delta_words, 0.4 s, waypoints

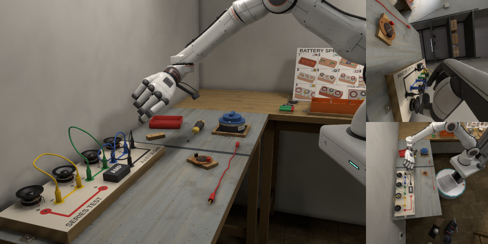R -152 321 1045, -69 69 -23, 10 -22 -97, 11, tips 24 43 154, 25 90 156, 9 62 102, -14 57 90, -31 56 80. Base. Camera 1232, -1 29 96, 100 2 0

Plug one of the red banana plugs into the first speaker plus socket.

R right 27 up 17 near 24 tipnear 9 cw 12 tipright 9 close 1t500500500i500500500m500499504r500500503l501500504
